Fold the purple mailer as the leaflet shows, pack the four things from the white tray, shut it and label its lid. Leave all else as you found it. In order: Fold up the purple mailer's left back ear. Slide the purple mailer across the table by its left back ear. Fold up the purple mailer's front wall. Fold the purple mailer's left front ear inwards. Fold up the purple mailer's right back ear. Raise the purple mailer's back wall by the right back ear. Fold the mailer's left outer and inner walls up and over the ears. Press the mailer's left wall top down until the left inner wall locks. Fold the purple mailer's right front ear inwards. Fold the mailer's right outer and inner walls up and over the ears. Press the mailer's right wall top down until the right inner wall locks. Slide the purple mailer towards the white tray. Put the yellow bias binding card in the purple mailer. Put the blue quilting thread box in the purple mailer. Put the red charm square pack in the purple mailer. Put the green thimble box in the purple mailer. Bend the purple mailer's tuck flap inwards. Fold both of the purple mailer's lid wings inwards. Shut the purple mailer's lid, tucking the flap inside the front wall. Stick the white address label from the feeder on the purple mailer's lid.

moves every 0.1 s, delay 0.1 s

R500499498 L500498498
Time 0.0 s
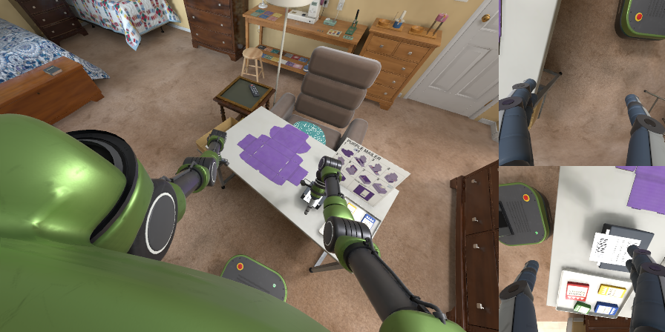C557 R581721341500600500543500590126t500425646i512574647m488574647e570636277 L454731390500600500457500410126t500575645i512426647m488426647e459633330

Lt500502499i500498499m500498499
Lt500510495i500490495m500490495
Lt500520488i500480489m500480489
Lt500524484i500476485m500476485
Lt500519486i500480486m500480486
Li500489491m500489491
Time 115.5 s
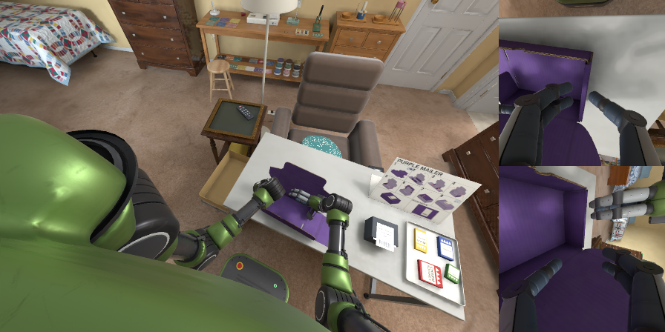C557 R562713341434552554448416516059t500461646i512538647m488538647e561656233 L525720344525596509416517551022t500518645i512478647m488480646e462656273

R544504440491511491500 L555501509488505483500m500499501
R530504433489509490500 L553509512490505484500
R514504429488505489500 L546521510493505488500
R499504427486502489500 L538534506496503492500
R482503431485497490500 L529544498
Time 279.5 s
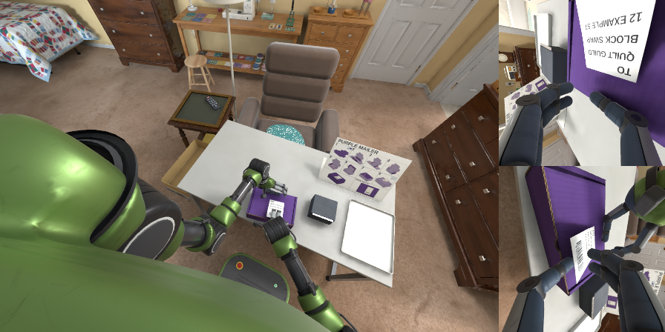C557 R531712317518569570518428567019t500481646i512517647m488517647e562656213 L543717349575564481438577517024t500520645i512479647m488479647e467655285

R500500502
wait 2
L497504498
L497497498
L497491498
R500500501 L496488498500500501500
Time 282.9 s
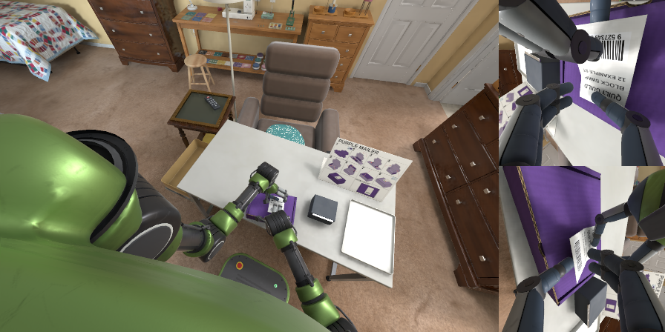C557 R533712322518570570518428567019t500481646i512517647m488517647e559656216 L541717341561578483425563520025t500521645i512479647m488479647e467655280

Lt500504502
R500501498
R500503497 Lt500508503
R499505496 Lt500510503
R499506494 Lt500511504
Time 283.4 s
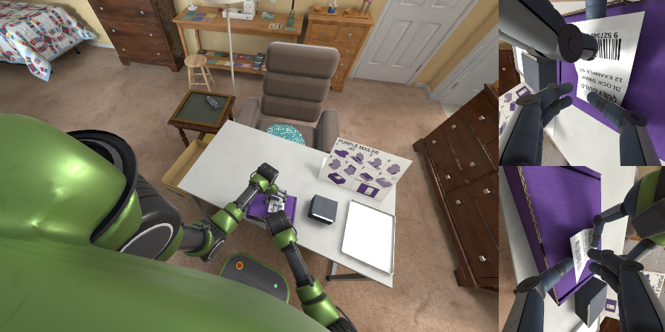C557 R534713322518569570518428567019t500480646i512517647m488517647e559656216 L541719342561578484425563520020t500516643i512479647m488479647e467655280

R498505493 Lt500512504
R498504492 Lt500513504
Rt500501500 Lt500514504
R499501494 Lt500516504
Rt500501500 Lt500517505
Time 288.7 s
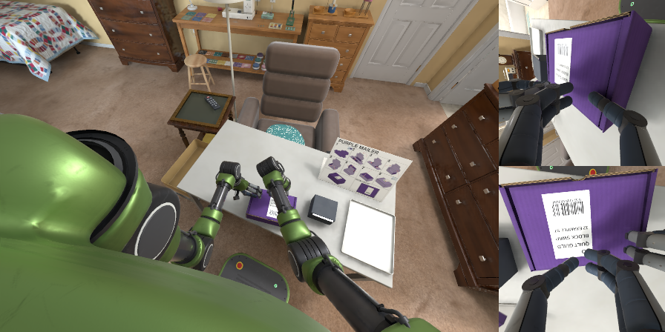C557 R535711344496600501403496525008t500487645i512512647m488512646e544644266 L511718346574565480438576517022t500518645i512479647m488479647e458656272

R499523498 Lt500511503
R499531497 Lt500512503
R500529498 Lt500513503
R500519497 Lt500513502
R499510495 Lt500514502
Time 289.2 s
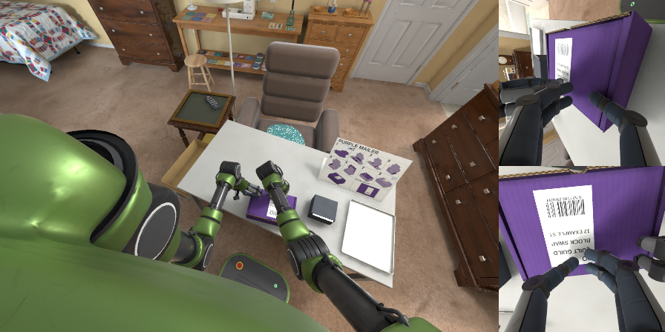C557 R535719344496600501403496525008t500487645i512512647m488512646e544643267 L511718346574565480438576517023t500519645i512479647m488479647e459656272

R497505490 Lt500514502
R496505484 Lt500515503
R496505483
R497505486t500498502 Lt500515503
Rt500497502 Lt500516503
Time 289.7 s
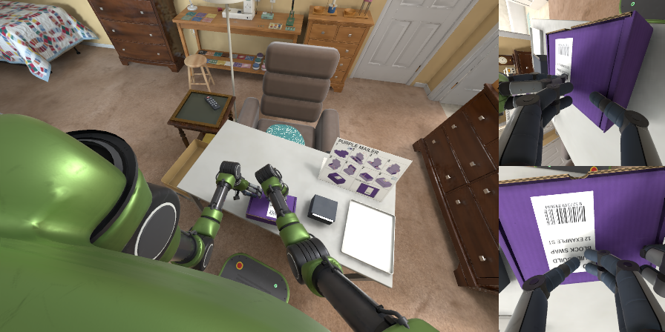C557 R534720342497600502403496525006t500489644i512512647m488512646e544645264 L511717346574564480438577517023t500520645i512479647m488479647e458656272

hold
Rt500496502 Lt500517503
Rt500495503
R499504495 L500504499500499500500t500518503
R497504487t500494503
R495505477
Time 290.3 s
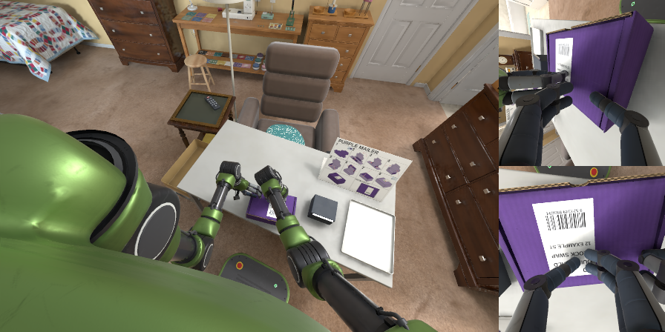C557 R534720340497600502403496525006t500489645i512512647m488512646e544646263 L511717346574564480438577517024t500520645i512479647m488479647e459656272

R493505470t500493502 Lt500519504
R492505467
R492505466 Lt500520504
R493504467 Lt500520503
R497499474t500495502
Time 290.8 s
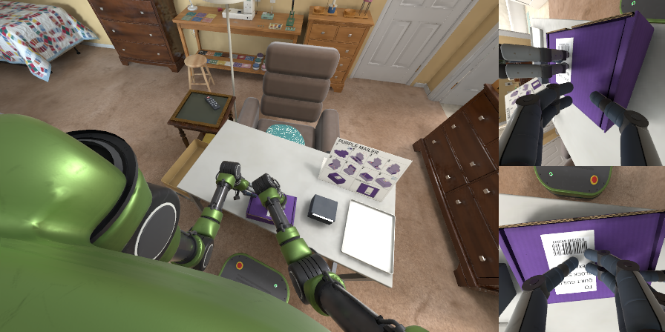C557 R531720331497600502403496525008t500486646i512512647m488512646e545650254 L511717347574564481438576517024t500521645i512479647m488479647e459656272

R502493487 Lt500520503
R512490510
R523489532t500501500 Lt500521503
R532495546t500504498
R536501549 Lt500521503
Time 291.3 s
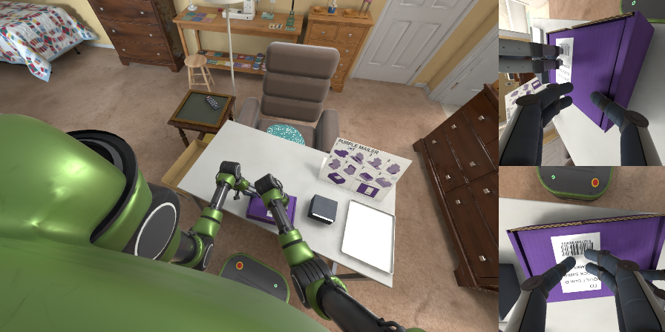C557 R535718331496600501403496525012t500483647i512512647m488512646e547651252 L511717347574564481438577517025t500521645i512479647m488479647e458656272

R528508536t500503499
R516512518 Lt500522503
R504510497t500501500
R497506483
R493506474 Lt500522503
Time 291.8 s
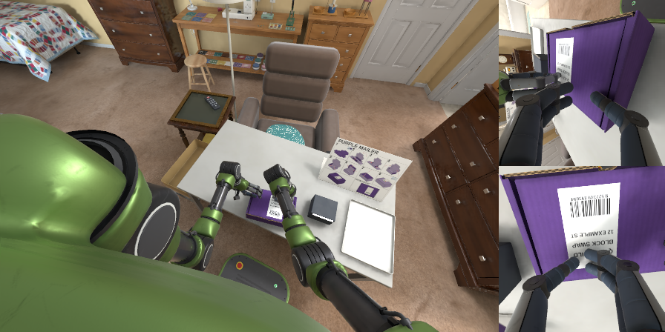C557 R543720341496600501403496526007t500488645i512512647m488512646e547646263 L511717346574564481438577517025t500521645i512479647m488479647e458656272

R492505469 Lt500523503
R491504467t500497501
R491504466
R491504466t500496502
R492503467t500496502
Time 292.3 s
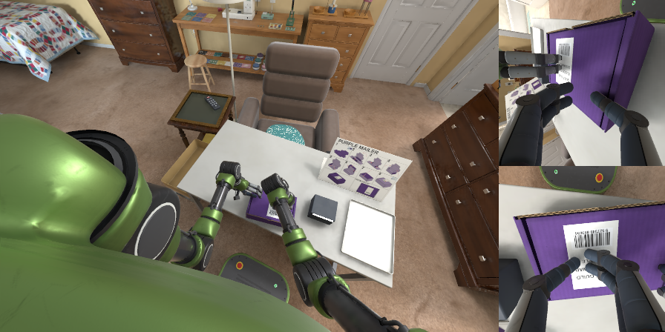C557 R540720330496600502403496525006t500489644i512512647m488512646e548651253 L511717347574564481438577517025t500521645i512479647m488479647e458656272

R494503476t500495502 Lt500524503
R496503485
Lt500524502
Rt500496502
Rt500496502
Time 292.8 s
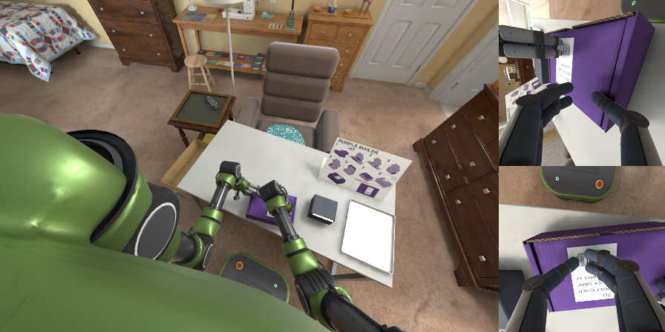C557 R538720323496600502403496525008t500487645i512512647m488512646e549653246 L511717347574564481438577517026t500522645i512479647m488479647e458656272

hold
R500500497t500486502i500509500m500509501 L499502499t500532501i500493500m500493500
R500493497t500476501i500516500m500516500 L499495499t500533501
R500486498t500474500 L498488499t500534500
R500478499t500485499 L498482499
R499474499t500501499 L498478499t500525499
R499472499t500507500 L499475499t500517499
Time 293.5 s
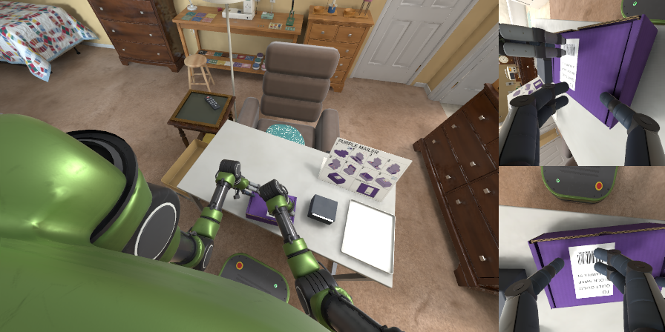C557 R538717322496600501403496525046t500463646i512527647m488526646e549653244 L511713346574564481438577517049t500539646i512473647m488473647e458656271

R511475496500500503500t500507500 L488477496502500503500t500506500
R532482491500501509500 L469483492505501508500t500487501
R552488485501501515500 L452489487508501513500t500477501
R563489480503501517500 L442491484510500517500t500478500
R565487476505500517500 L439490481509500519500t500486499
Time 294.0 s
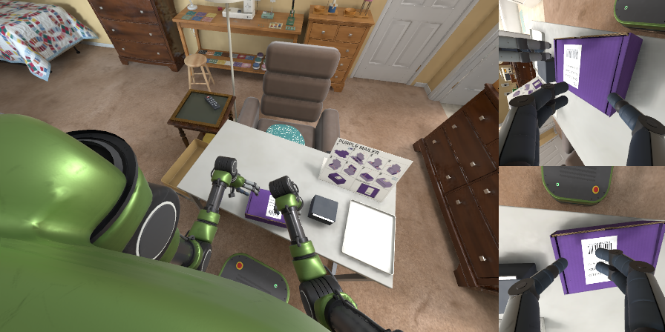C557 R546708320488599501404488526041t500470646i512528647m488528646e553654239 L504706344569570483433571520054t500543646i512472647m488472647e457656266

R564485472508500516500 L437487479509499519500
R561482468510500514500 L438485477507499519500
R557479464512499511500 L439482476506498519500
R546480468510499508500 L450484478505498517500
R528487478507499504500 L468489485
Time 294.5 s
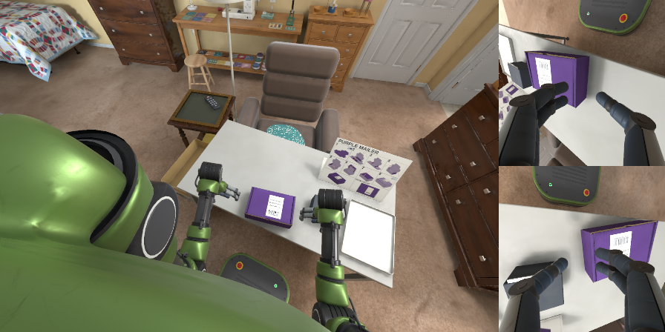C557 R570702310466593511410464524040t500470646i512528647m488528646e558656224 L478701337550587493417550526040t500530646i512472647m488472647e456655251

hold
R504498497
hold
hold
hold
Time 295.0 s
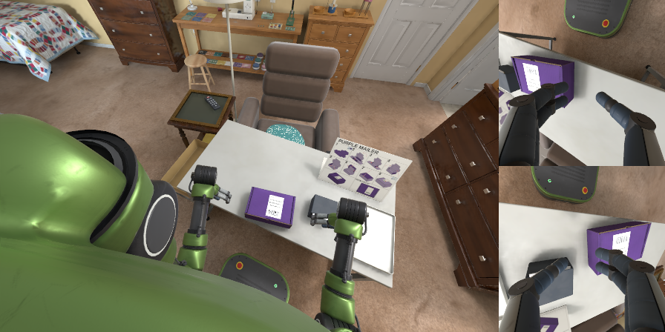C557 R577699305462591517411460520040t500470646i512528647m488528646e556656219 L470699334541591496413541526040t500530645i512472647m488472647e456654246

hold
hold
hold
hold
hold
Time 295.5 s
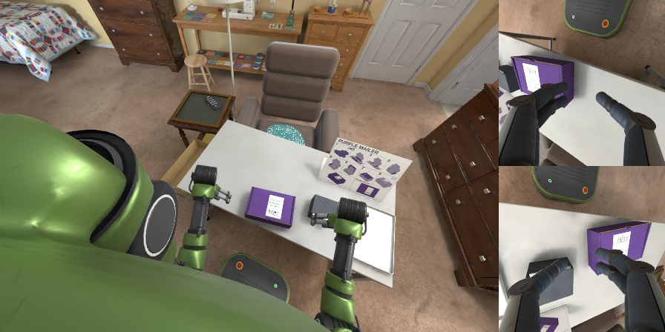C557 R578699305463591517411460520040t500470646i512528647m488528646e556656219 L470699334541591496412541526040t500530645i512472647m488472647e456654246

hold
hold
hold
hold
hold
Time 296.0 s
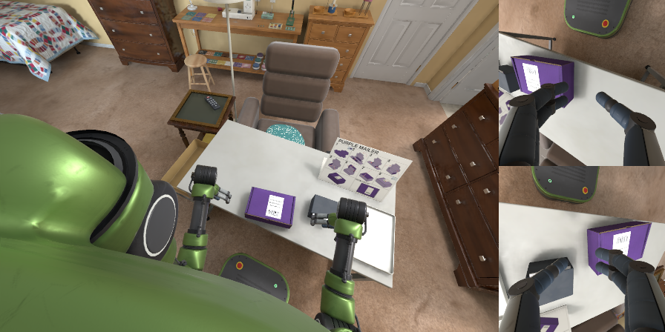C557 R578699305463591517411460520040t500470646i512528647m488528646e556656219 L470699334541591496412541526040t500530645i512472647m488472647e456654246

done
